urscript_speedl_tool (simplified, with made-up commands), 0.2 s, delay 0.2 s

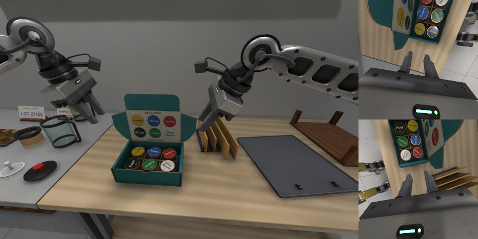R 68 198 336, -41 88 23, 7 -23 97, 32. L -250 187 357, 22 95 21, -7 23 -97, 30. Base. Camera 416, 0 49 87, 100 0 0

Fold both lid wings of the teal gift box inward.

right: speedl(in_tool([-0.011, 0.145, 0.034, 0.37, -0.01, 0.22]), a=5)
right: rq_move(188)
left: speedl(in_tool([-0.004, -0.150, 0.033, -0.41, 0.00, -0.08]), a=5)
left: rq_move(185)
set_base([0.000, 0.000, 0.00])
